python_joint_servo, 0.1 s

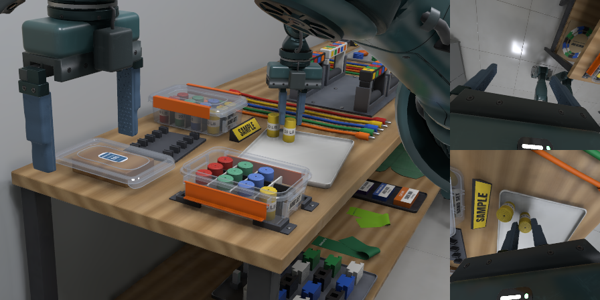R joints 105 56 -120 88 -80 73 -97, 497 -356 805, 0 1 -100, -82 -57 0, 24. L joints -19 119 28 104 118 -89 26, 397 380 1000, 0 0 -100, 0 -100 0, 110. Torso joints 282. Base. Camera 3 802 1213, 46 -81 -36, -86 -50 4
right.servo_j([1.829, 0.977, -2.086, 1.528, -1.399, 1.279, -1.687])
right.gripper.move(0.024)
left.servo_j([-0.328, 2.084, 0.487, 1.815, 2.066, -1.557, 0.450])
left.gripper.move(0.110)
torso.move(0.282)
base.move(0.000, 0.000, 0.000)

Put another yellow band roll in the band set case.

right.servo_j([1.845, 0.981, -2.080, 1.532, -1.395, 1.299, -1.687])
right.gripper.move(0.022)
